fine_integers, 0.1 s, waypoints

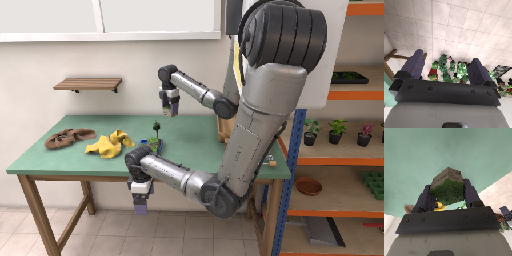R 353 -523 187, 0 0 -100, -71 70 0, 60. L 379 -16 55, 0 0 -100, 0 100 0, 94. Base. Camera 157 697 710, 7 -89 -46, -100 -6 -2
35258,-52284,18659,-12077,28957,-21,5963,37893,-1634,5454,9,31412,15,9400,0,0,0

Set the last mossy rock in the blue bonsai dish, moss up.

37842,-51199,18752,-8754,30110,-32,4363,37902,-1659,5463,9,31419,0,9400,44,5,2
